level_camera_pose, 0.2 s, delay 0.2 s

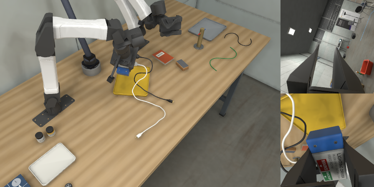R -75 730 812, 7 86 51, -97 -6 24, 55. L 116 582 887, 26 -28 -92, 4 96 -28, 32. Camera 865, 0 74 67, 100 0 0
R481682453507586551403494524055 L529646472526472408504596472032

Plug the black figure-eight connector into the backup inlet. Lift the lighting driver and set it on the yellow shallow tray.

R483693456501599514404497528045 L547643475546471416509596472032
